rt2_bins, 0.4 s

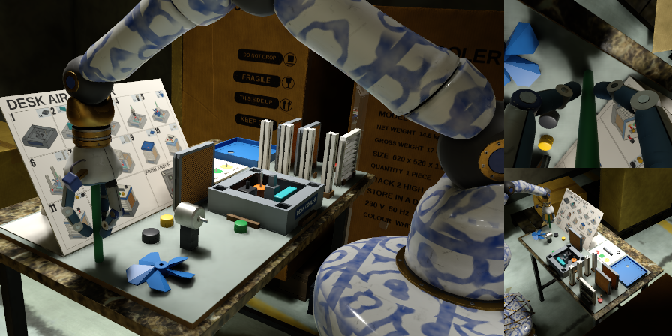R 616 113 79, -1 0 -100, 100 0 -1, 15, tips 0 -17 146, 14 8 147, -12 7 147. Base. Camera 45 583 437, 47 -82 -32, -85 -52 6

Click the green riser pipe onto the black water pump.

0 128 128 128 128 128 128 255 128 134 126 121 124 125 136 124 124 128 128 128
